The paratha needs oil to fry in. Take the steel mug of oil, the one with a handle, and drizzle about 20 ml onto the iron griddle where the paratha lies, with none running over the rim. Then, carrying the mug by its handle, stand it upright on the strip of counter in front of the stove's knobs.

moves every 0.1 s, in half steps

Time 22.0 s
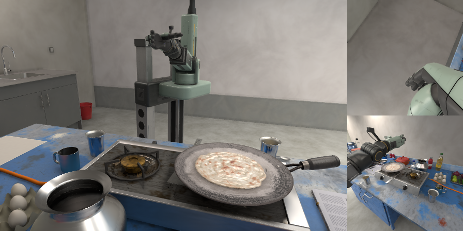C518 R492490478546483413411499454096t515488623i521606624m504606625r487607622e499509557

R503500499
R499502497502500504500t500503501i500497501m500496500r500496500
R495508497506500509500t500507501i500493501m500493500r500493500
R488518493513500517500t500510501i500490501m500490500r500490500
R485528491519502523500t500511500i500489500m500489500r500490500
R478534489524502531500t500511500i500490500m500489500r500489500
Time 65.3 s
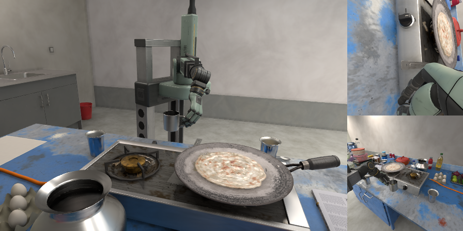C518 R513587494443582505532528410000t516541623i522559626m503552625r489540615e529534539

R472592518495500501500
R481586512
R490570505496500502500
R493556503
R499538502
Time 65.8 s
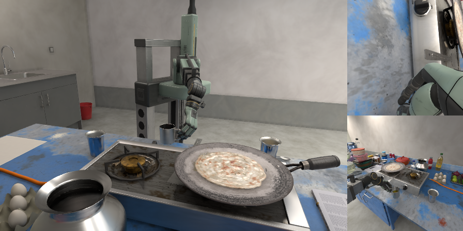C518 R509604496442581502532525409000t516542623i522559626m503552625r489540615e525548543

R499526502
hold
hold
hold
hold
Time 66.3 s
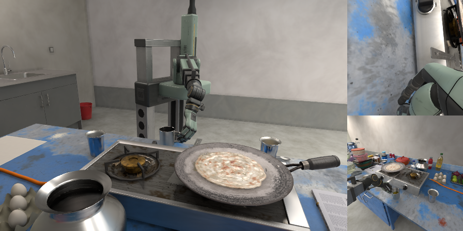C518 R509606496442581502532525409000t516542623i522559626m503552625r489540615e525551543

hold
R503502499
R503508499
R503516499
R500520500
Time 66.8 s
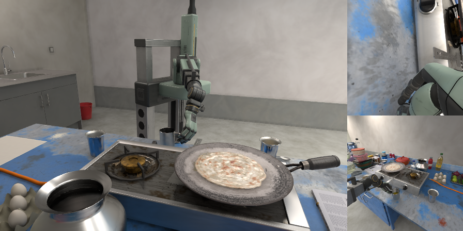C518 R509608496442581502532525409000t516542623i522559626m503552625r489540615e525552543

R500522500
R500520500
R503518499
R503514499
R503510499
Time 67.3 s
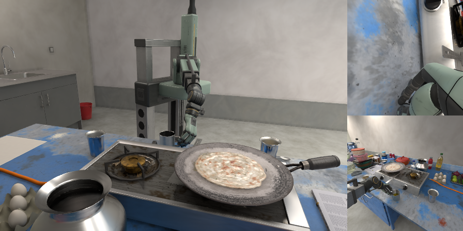C518 R509613496442581502532525409000t516542623i522559626m503552625r489540615e525556543

R500508500
hold
hold
hold
Rm501497498
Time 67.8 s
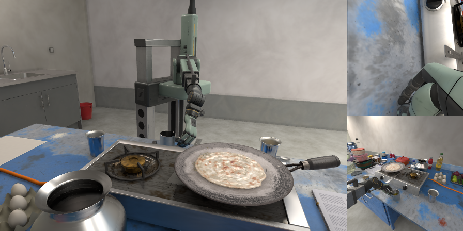C518 R509613496442581502532525409000t516542623i522559626m503552625r489539615e525557543

Ri499493498r501498498
hold
R503500499498500499500t499509497i499494499m500497499r501499499
Rt500502499i500498499m500499500r500500501
Rt500499500i500500499m499500500r500501501
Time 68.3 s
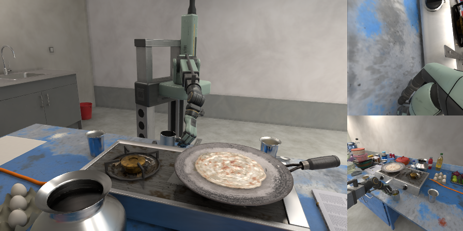C518 R509613496442582502532525409000t517541623i522560627m503552625r490539615e525557543

Rt500499500i500500499m500501500r499501500
Rt500499500i500501500r499502500
Rt500499500m500502500
Rt500496500i500503500m500504500r499504500
Rt499491500i499505499m500510500r499508502
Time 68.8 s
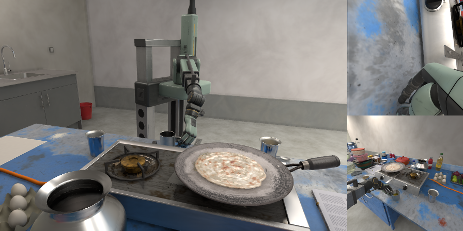C518 R509613496442582502532524409004t517539623i522562627m503554625r488542615e525557543

Rt499486500i499507499m500517500r498516504
Rt499486501i499508499m501514500r499522506
Rt499487501i500509500m501512500r500520504
Rt499491501i500507500m501507500r501519503
Rt500495500
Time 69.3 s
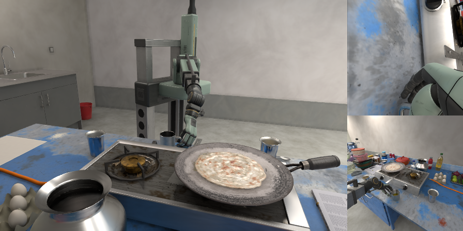C518 R509614496442582502532524409040t515520624i521574626m504574625r487571621e525557543

Rt500498500
hold
Rr500501500
hold
hold
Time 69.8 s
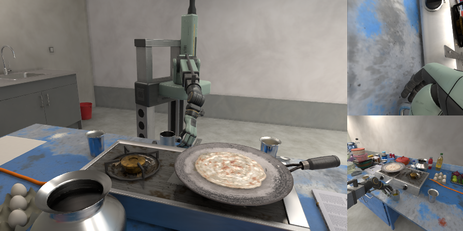C518 R509613496442582502532524409042t515518624i521575626m504575625r488575622e525557543

hold
hold
R498500499
hold
hold
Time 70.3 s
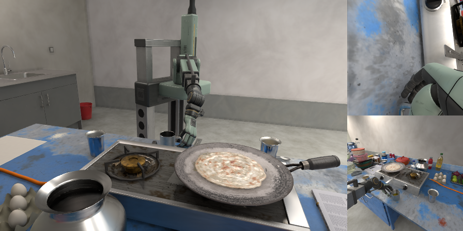C518 R509614496442582502532524409042t515518624i521575626m504575625r488575622e525557543

hold
hold
hold
R503492499t500497500i500503500m500503500r500503500
R504484500501500498500t500494500i500506500m500506500r500506500
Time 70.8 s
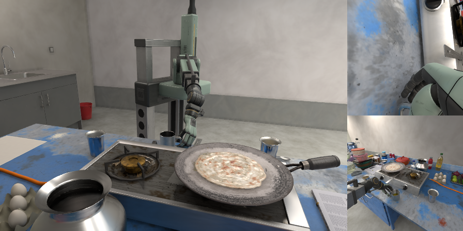C518 R509613496442582502532524409042t515518624i521575626m504576625r488576622e525557543

R508470502500500496500t500493500i500507500m500507500r500507500
R510456503500500493500
R512434507498502492500t500497500i500503500r500503500
R513418510497504489500
R508402517497508489500
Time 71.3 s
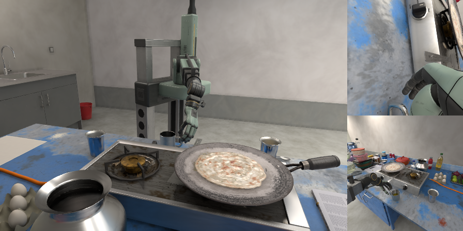C518 R512601497447585502532522408057t515511624i521583626m504583625r488583622e525548545

R505394522497512489500
R501388529497518489500
R497388531496520491500
R495394532498520492500
R496402530498518492500
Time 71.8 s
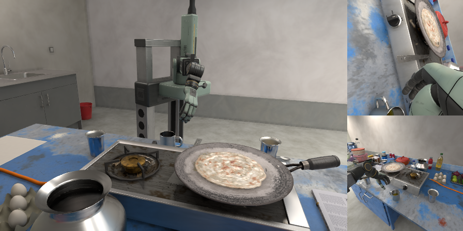C518 R511579504454589506522518404057t515511624i521583626m504583625r488583622e524530551

R496420526500516493500
R498438520499512495500
R498464511499508497500
R500482504
hold
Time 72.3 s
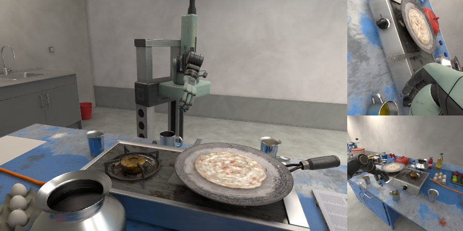C518 R511569507458590508516516403057t515511624i521583626m504583625r488583622e523520554

R501498498
hold
hold
hold
hold
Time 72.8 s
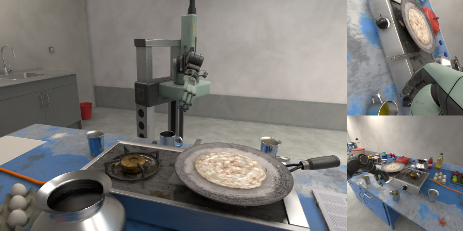C518 R511569507458590508516516403057t515511624i521583626m504583625r488583622e523520554

hold
hold
hold
hold
hold
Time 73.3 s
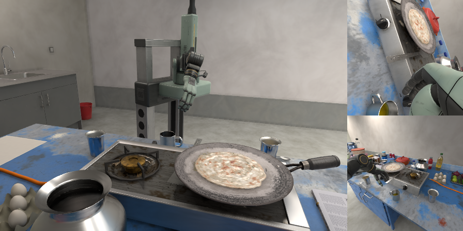C518 R511569507458590508516516403057t515511624i521583626m504583625r488583622e523520554

hold
hold
hold
hold
hold
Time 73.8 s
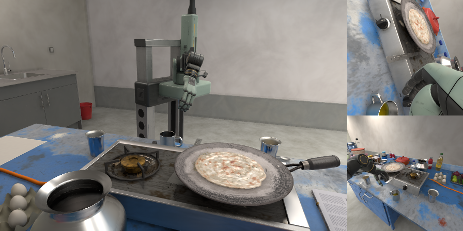C518 R511569507458590508516516403057t515511624i521583626m504583625r488583622e523520554

hold
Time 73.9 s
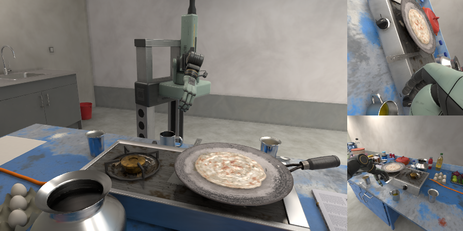C518 R511569507458590508516516403057t515511624i521583626m504583625r488583622e523520554

hold
hold
hold
hold
hold
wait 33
done
